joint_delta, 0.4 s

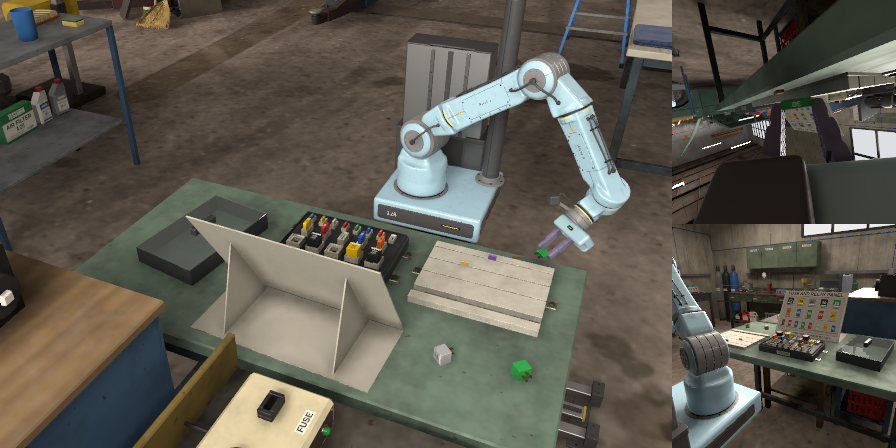R joints -74 46 -3 98 -69 86 -59, 329 401 30, 54 -58 -61, 73 68 -1, 28. Torso joints 489. Base. Camera 1688 454 941, -76 -34 -56, -41 91 -1

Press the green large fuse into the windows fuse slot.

R612394547570608402495472 B500500500
